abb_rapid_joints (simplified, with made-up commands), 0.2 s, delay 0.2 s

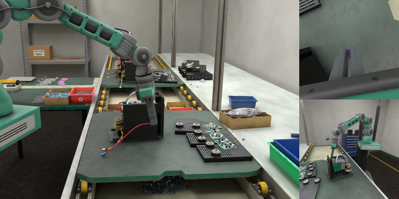R joints 52 15 52 57 8 45 24, 381 -476 238, 3 -20 -98, -99 -13 -1, 8. Torso joints 582. Camera -778 -740 646, 94 23 -26, 24 -97 1
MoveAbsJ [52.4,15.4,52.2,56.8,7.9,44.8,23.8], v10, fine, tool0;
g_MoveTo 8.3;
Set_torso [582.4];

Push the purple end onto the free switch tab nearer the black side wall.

MoveAbsJ [47.2,4.5,48.4,62.2,7.6,54.6,16.6], v300, fine, tool0;
g_MoveTo 0.3;
